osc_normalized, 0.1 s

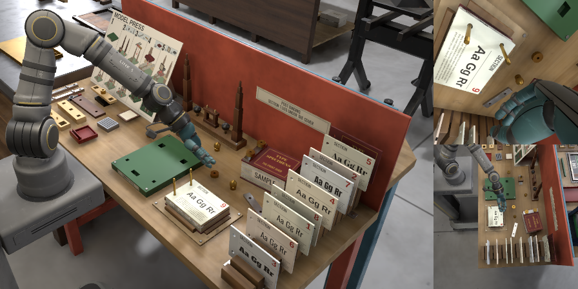R 387 -295 1030, -6 -97 -23, 54 16 -83, 9, tips 13 28 105, 18 50 106, 3 50 105. Base. Camera -235 -948 1765, 56 57 -60, 72 -69 3

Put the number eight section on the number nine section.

[0.047, -0.111, 0.015, 0.000, -0.115, 0.013, 0.77, 0.000, 0.000, 0.000, 0.000, 0.000, 0.000, 0.000, 0.000, 0.000, 0.000, 0.000, 0.000]
